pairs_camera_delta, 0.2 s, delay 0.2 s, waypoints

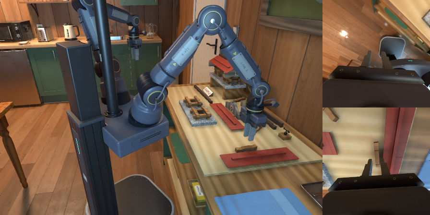R 376 122 924, 1 90 44, 25 43 -87, 23. L -168 -324 1397, 2 90 44, 62 34 -71, 29. Base. Camera 610, -1 -90 -44

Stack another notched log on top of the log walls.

R: position x=+2 y=+12 z=+3 rotation rx=-0.1 ry=+0.1 rz=-0.2 | L: position x=-1 y=+0 z=+1 rotation rx=+0.1 ry=+0.6 rz=+0.3 | base forward=+0 left=+0 turn_left=+0.0
